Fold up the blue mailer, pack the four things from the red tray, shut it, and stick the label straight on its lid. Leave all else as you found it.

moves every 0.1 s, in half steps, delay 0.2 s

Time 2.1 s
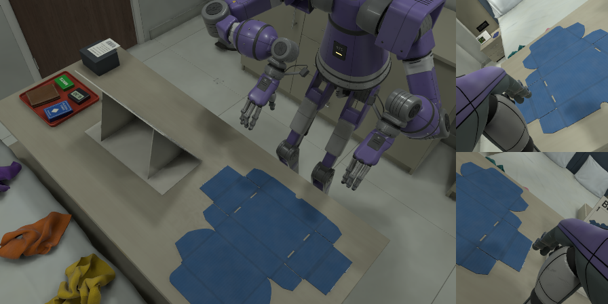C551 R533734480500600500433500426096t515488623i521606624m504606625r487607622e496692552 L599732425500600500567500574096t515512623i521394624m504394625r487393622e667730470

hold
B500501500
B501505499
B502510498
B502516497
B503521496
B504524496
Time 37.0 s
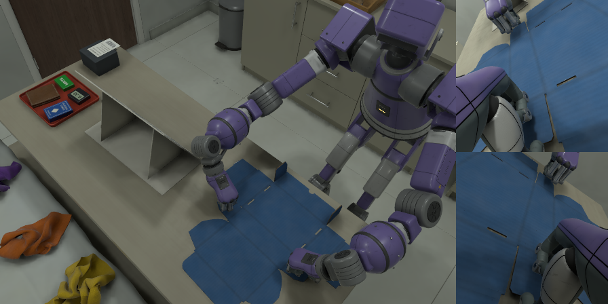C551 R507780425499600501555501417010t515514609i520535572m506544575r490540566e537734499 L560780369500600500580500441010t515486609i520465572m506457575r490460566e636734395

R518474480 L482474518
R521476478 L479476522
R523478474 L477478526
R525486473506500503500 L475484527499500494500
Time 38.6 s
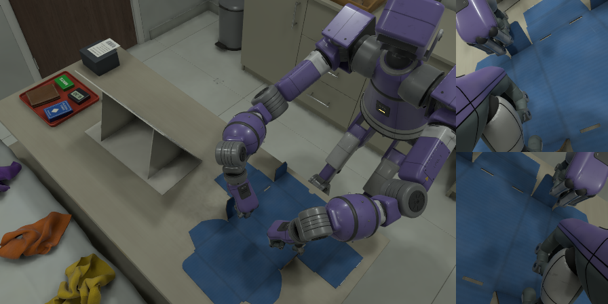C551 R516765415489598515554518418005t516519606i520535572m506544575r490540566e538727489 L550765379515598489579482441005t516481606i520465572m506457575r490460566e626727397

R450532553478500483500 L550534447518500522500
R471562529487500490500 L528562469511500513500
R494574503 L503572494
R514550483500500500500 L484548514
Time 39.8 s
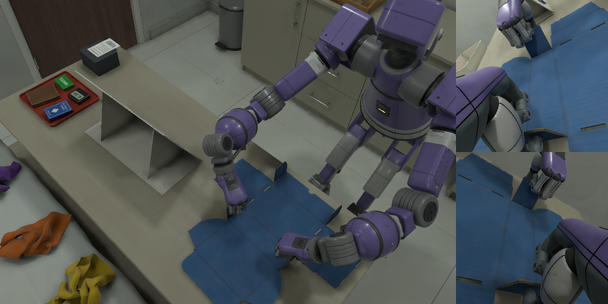C551 R516770412504599490535490407006t516519607i520535572m506544575r490540566e540739499 L548770379490599505591511460005t516481607i520465572m506457575r490460566e636739398

R524504466486528496500 L469506527505472513500e516530518
R524512468486528498500 L471512525504472515500
R521518472486526498500 L473518521502474514500
R517524478486524498500 L478522520502476514500
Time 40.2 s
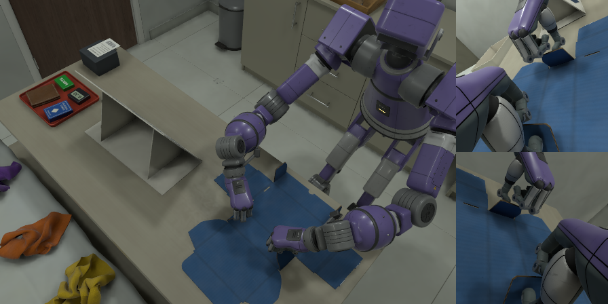C551 R521772405503598480515479403006t516519606i520535572m506544575r490540566e545746501 L541772384479598505596521480005t516481606i520465572m506457575r490460566e639745402

R512526481486524498500 L482524516503476512500
R510528485488522499500 L487528511501478510500
R507526491490520501500 L489526507499482510500
R503522494492516501500 L494522503499486508500
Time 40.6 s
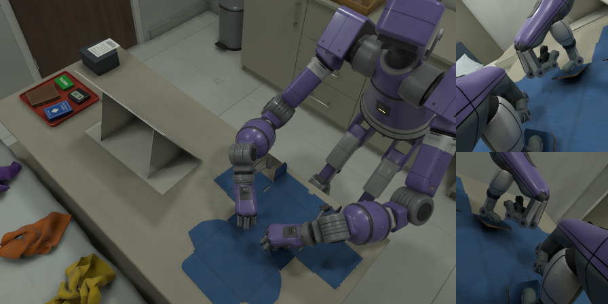C551 R523776401501596471500471404006t516519606i520535572m506544575r490540566e552753503 L537776387472596502596528495005t516481606i520465572m506457575r490460566e641752408

R502516496494510501500 L498518502499488506500
R502512498498506502500
R502512498500502500500
L498512500
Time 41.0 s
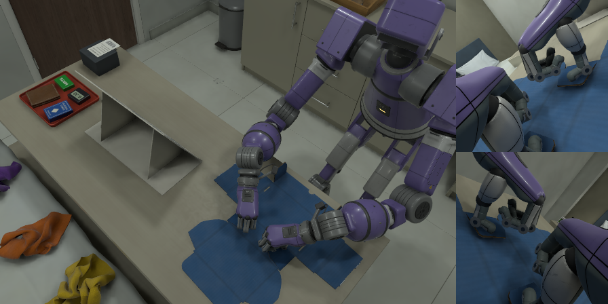C551 R524778401497594467492467406005t515519606i520535572m506544575r490540566e555756504 L537778387467594499594533502005t516480606i520465572m506457575r490460566e643755412

hold
R500506498500498500500 L500504500
R502470504504490500500 L504470500500508496500
R500430514508482499500 L514430500501518492500
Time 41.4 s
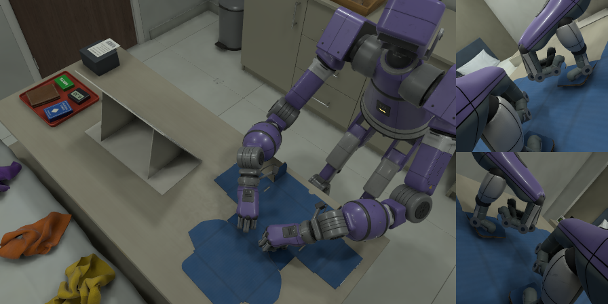C551 R524778401497595468493468406005t515519606i520535572m506544575r490540566e555756504 L537778387468595499595532502004t516480606i520465572m506457575r490460566e643755412

R496412532512476501500 L533412494499524490500
R490422553514472502500 L554422486498528486500
R482450574516470502500 L573450476498530484500
R474476590516470502500 L586476467496530483500
